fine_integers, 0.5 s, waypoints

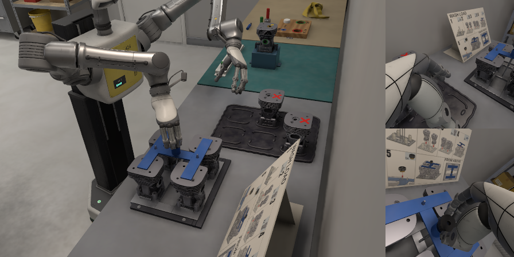R 613 -293 195, 0 1 -100, 72 -69 -1, 28, tips 16 32 133, 25 77 135, 6 76 135, -11 74 132. L 591 81 204, -20 -54 -82, -94 35 0, 104, tips 9 10 133, 24 -110 136, 6 -112 136, -11 -112 132. Base. Camera 1187 -965 885, -48 65 -59, 83 55 -6
61302,-29305,19533,-28759,-12310,-62,2823,1558,3201,13335,2509,7703,13484,630,7584,13478,-1091,7382,13174,59130,8115,20374,14837,-21381,4735,10370,880,970,13314,2442,-10995,13564,621,-11155,13555,-1105,-11197,13177,0,0,0

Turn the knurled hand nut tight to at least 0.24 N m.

61647,-29264,19529,-31034,4869,40,1263,1756,5941,12292,2325,6251,13107,634,6874,13275,-1092,7387,13171,59165,8180,20334,14835,-21387,4731,10370,827,1058,13256,2450,-11209,13541,625,-11142,13555,-1101,-11246,13171,7,1,2
